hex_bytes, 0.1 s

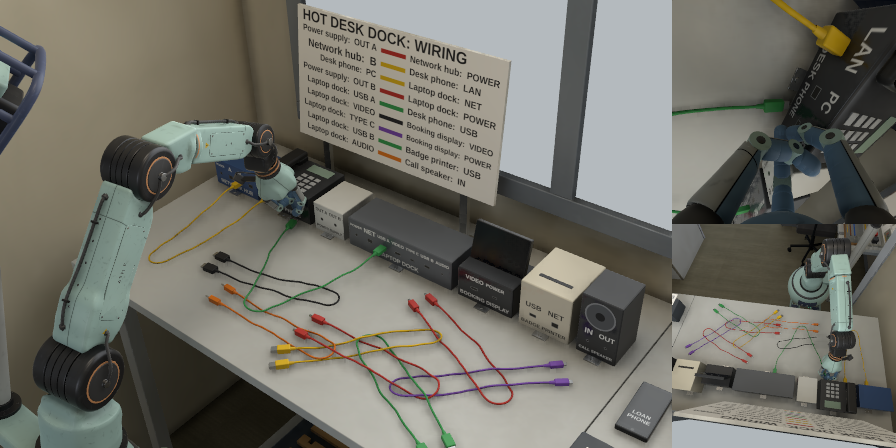R -180 1133 1656, 23 93 28, 70 -36 61, 18, tips 0 28 102, -3 13 141, -10 2 146. Base. Camera 1179, -4 58 81, 100 7 0

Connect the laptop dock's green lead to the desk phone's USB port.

800800800800800800D63800800800800800800800800800800800800
